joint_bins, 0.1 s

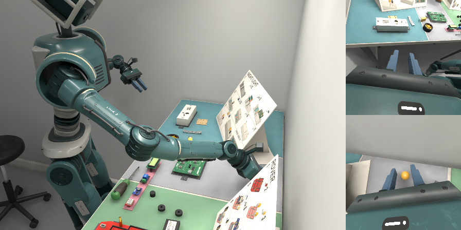R joints 57 36 -74 55 -148 27 48, 713 -326 43, 79 -2 -61, -4 -100 0, 38. L joints -49 37 47 123 -77 64 -63, 293 370 138, 59 -58 -57, -70 -71 1, 27. Torso joints 483. Base. Camera 275 -1148 732, 11 89 -45, 99 -12 -1

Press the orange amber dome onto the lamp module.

126 126 128 125 126 126 129 88 128 128 128 128 128 128 128 63 128 128 128 128
